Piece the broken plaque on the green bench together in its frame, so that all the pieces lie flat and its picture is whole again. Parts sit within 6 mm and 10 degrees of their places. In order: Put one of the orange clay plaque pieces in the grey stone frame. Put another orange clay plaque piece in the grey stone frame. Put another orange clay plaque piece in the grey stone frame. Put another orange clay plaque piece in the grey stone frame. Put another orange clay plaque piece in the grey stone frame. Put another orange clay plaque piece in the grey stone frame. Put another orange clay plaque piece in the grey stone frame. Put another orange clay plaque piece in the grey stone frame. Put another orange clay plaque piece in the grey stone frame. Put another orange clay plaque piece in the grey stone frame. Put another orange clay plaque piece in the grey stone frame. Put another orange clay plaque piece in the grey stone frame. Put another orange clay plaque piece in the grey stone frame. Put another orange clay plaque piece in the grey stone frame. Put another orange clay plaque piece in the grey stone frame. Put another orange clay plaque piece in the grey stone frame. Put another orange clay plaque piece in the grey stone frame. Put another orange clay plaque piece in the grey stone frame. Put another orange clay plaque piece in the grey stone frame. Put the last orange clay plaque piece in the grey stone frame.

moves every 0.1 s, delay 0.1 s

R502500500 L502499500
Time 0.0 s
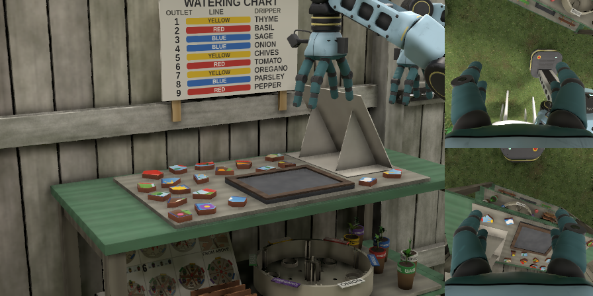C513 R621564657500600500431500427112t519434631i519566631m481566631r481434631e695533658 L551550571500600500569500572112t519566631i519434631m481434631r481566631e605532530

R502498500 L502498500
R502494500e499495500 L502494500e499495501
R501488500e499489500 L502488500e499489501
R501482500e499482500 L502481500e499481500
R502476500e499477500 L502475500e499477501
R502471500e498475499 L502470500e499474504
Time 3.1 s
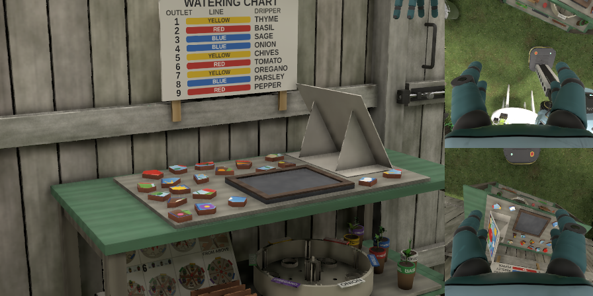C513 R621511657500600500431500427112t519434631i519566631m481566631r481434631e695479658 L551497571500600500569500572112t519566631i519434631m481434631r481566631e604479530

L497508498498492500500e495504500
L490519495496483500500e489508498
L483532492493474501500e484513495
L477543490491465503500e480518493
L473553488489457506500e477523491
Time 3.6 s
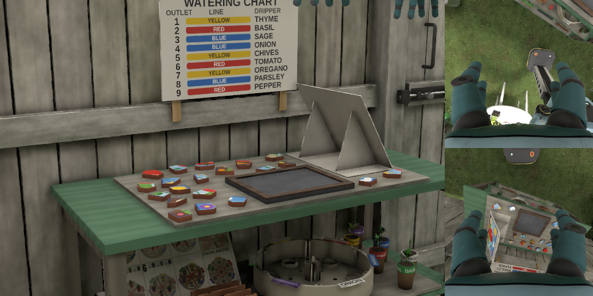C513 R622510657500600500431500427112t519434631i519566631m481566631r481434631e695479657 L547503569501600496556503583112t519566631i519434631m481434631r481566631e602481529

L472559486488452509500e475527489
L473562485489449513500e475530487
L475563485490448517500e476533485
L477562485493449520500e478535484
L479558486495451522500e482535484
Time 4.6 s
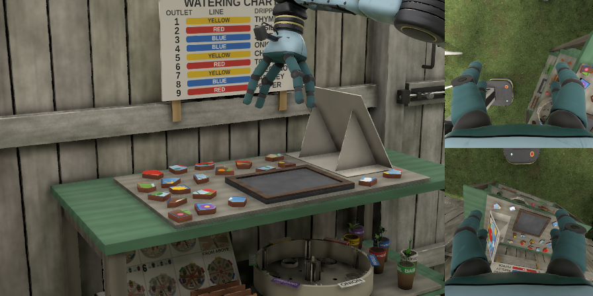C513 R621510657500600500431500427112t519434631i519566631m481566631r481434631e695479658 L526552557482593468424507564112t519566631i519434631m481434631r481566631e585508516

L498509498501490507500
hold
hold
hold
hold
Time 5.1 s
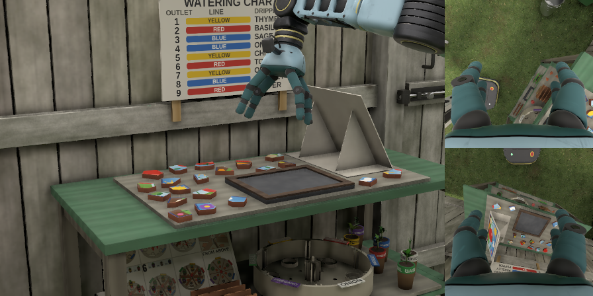C513 R621510657500600500431500427112t519434631i519566631m481566631r481434631e695479657 L524555557479592467416500554112t519566631i519434631m481434631r481566631e584510515

hold
hold
L504498500
hold
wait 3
B502501497
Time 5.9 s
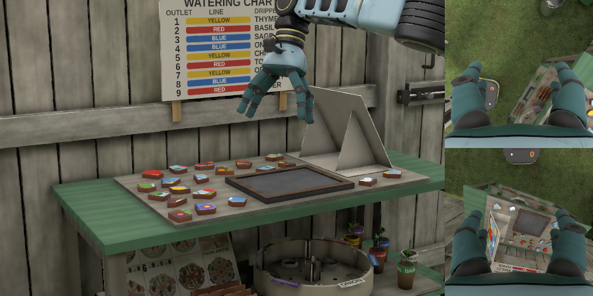C513 R621510657500600500431500427112t519434631i519566631m481566631r481434631e695479657 L525555557479592467416500554112t519566631i519434631m481434631r481566631e585510515

B506505489
L501499500 B513510477
B521516464
B528520452
B534524442
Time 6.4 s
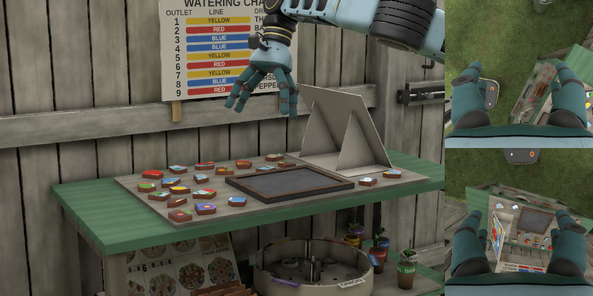C513 R620510665500600500424500435112t519434631i519566631m481566631r481434631e692480659 L514555575475592470422500563112t519566631i519434631m481434631r481566631e569510528

B539527435
B543530429
B545531424
B546531422
B546531423
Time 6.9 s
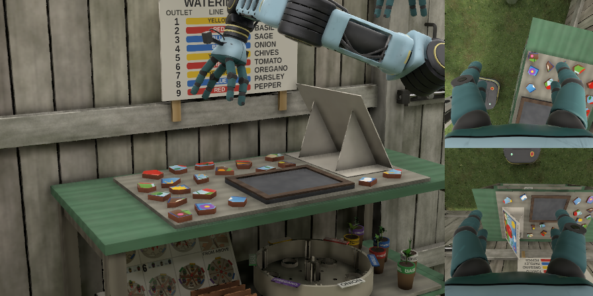C513 R619510686500600500411501454112t519434631i519566631m481566631r481434631e689480662 L495555623469592476439500579112t519566631i519434631m481434631r481566631e541510560

B545530425
B542529430
B537526437
B532523445
B526519455
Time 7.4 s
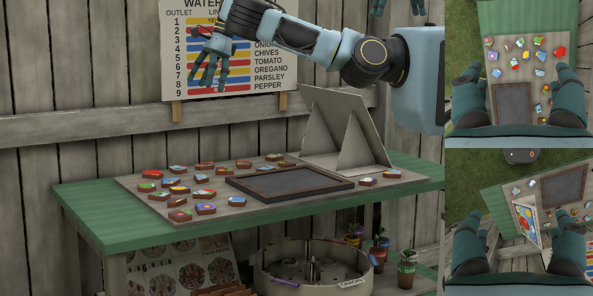C513 R625511710500600500402500481112t519434631i519566631m481566631r481434631e685479667 L488555684464592485463500593112t519566631i519434631m481434631r481566631e513510615

B520514466
B512509479
B505504491
hold
hold
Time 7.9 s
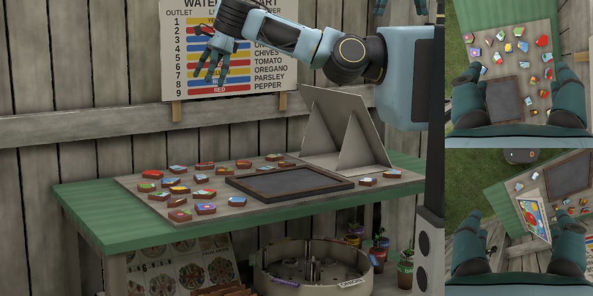C513 R628510715500600500401500488112t519434631i519566631m481566631r481434631e685479668 L489555699463592488470500595112t519566631i519434631m481434631r481566631e509510628

hold
hold
hold
hold
hold
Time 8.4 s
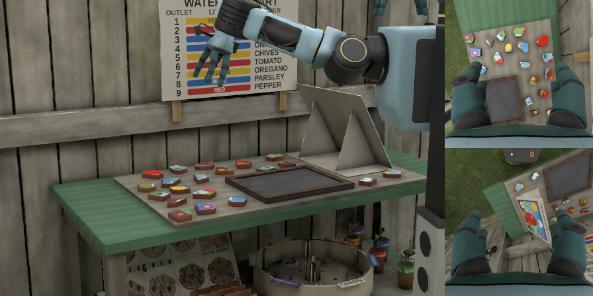C513 R627511715501600500401500488112t519434631i519566631m481566631r481434631e684480669 L489555699463592488470500595112t519566631i519434631m481434631r481566631e509510629

hold
hold
hold
hold
hold
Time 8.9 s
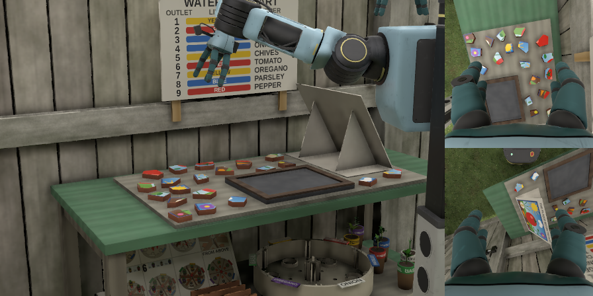C513 R628510715500600500401500488112t519434631i519566631m481566631r481434631e684479669 L489555699463592488470500595112t519566631i519434631m481434631r481566631e509510628

hold
L501499498
L498500498
L492501497501501501500
L484503495502503501500e498501492
